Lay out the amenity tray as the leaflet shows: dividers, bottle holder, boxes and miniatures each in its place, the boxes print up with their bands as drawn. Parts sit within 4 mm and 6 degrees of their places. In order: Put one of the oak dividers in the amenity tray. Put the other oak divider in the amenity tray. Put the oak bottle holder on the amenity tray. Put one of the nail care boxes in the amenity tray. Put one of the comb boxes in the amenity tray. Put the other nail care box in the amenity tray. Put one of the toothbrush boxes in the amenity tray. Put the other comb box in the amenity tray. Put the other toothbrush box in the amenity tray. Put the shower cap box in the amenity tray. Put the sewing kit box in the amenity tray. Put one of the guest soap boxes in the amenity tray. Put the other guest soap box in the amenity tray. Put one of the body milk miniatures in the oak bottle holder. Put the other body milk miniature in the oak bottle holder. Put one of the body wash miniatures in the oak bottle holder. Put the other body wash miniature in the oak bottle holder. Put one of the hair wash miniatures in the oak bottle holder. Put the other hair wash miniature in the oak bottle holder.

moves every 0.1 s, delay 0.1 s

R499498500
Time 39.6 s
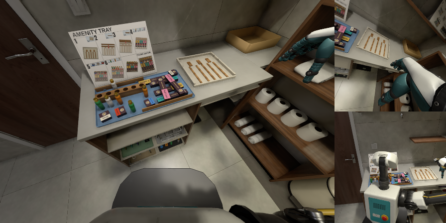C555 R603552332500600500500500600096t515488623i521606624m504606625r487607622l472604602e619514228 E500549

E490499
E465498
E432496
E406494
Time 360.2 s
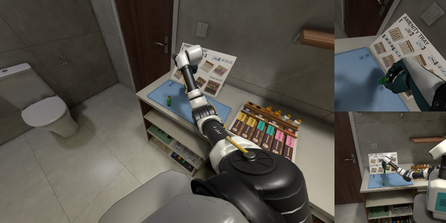C549 R536605418500600500523500597011t515532625i522559624m503559623r490540566l478539559e547595323 E468547

B475482425
B476482426
B477483428
B479484434
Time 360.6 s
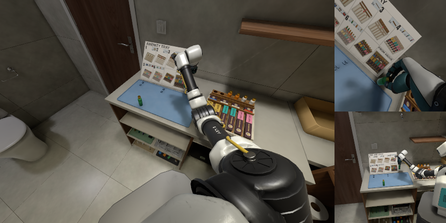C549 R536605418500600500523500597011t515532625i522559624m503559623r490540566l478539559e546595323 E468547

B481485442
B484488451
B488491463
R498498498500500499500 B492494474
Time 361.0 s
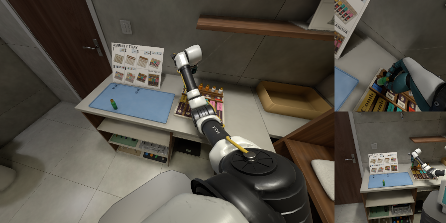C549 R535605418499600500523500597011t515532625i522559624m503559623r490540566l478539559e542595324 E468547

B496497488
hold
hold
hold
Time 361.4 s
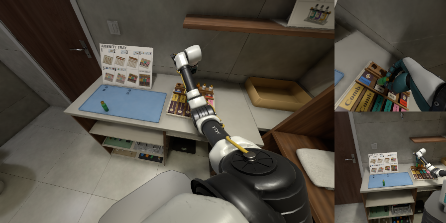C549 R535605418500600500523500597011t515532625i522559624m503559623r490540566l478539559e541595325 E468547

R501498499
hold
hold
hold
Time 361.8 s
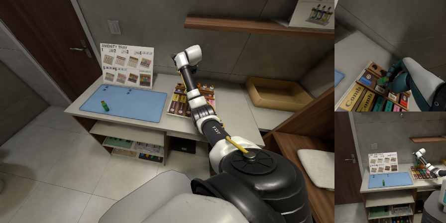C549 R536605418500600500523500597011t515532625i522559624m503559623r490540566l478539559e542595325 E468547

hold
R500498511501500497500
R502498524501500494500
R502498532501500491500
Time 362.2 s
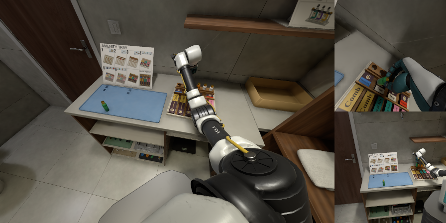C549 R536605421502600500523499597011t515532625i522559624m503559623r490540566l478539559e538592327 E468547

R502499533502500491500
R501506521502500493500
R500512507
R500512499
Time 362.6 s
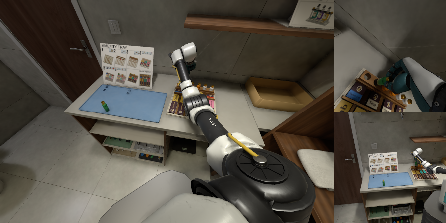C549 R538607432512599501523496597011t515532625i522559624m503559623r490540566l478539559e532584330 E468547

R500506498
hold
hold
hold
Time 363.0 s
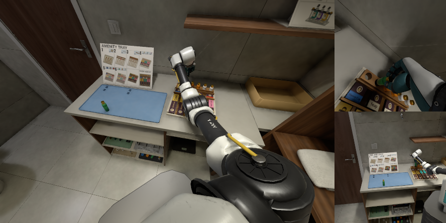C549 R538610432513599502523495597011t515532625i522559624m503559623r490540566l478539559e531585330 E468547

hold
hold
R499500498500501500500
R499503498
R498503498
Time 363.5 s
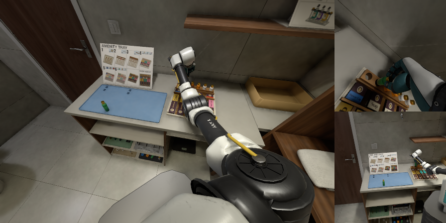C549 R537611432513599502524495597011t515532625i522559624m503559623r490540566l478539559e531586330 E468547

R499502497
R498501497
hold
R499500498499500501500
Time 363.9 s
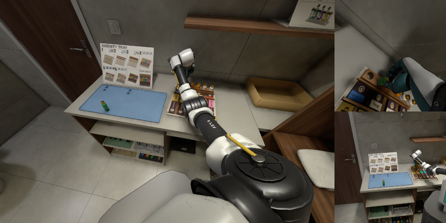C549 R537612432513599502524495597011t515532625i522559624m503559623r490540566l478539559e531586330 E468547

R501500498499500502500
R502501499498500503500
R503501500498500504500
R503500500498500503500
